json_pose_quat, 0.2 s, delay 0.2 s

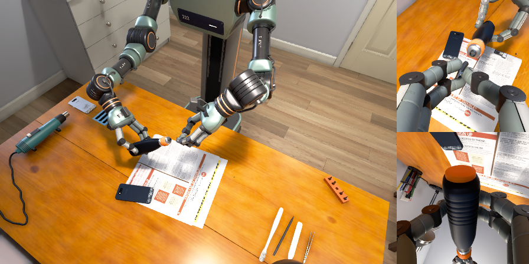R 717 124 135, 25 81 -54, -92 1 -40, 29, tips 0 -24 145, 12 22 146, -12 21 146. L 674 274 239, 44 -53 -73, -81 -58 -8, 0, tips 0 7 145, 12 -9 146, -12 -3 145. Camera 1020 521 799, -54 -31 -78, -52 85 2
{"right": {"position": [0.717, 0.124, 0.135], "rotation": [0.446, -0.677, 0.556, 0.184], "gripper": 0.029, "thumb": [0.000, -0.024, 0.145], "index": [0.012, 0.022, 0.146], "middle": [-0.012, 0.021, 0.146]}, "left": {"position": [0.674, 0.274, 0.239], "rotation": [0.137, 0.820, -0.437, 0.344], "gripper": 0.000, "thumb": [0.000, 0.007, 0.145], "index": [0.012, -0.009, 0.146], "middle": [-0.012, -0.003, 0.145]}}

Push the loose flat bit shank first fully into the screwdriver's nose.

{"right": {"position": [0.716, 0.123, 0.136], "rotation": [0.446, -0.677, 0.555, 0.184], "gripper": 0.014, "thumb": [0.000, 0.004, 0.134], "index": [0.012, 0.001, 0.139], "middle": [-0.012, -0.003, 0.135]}, "left": {"position": [0.678, 0.269, 0.232], "rotation": [0.242, 0.782, -0.446, 0.363], "thumb": [0.000, 0.002, 0.143], "index": [0.012, -0.002, 0.143], "middle": [-0.012, -0.001, 0.144]}}
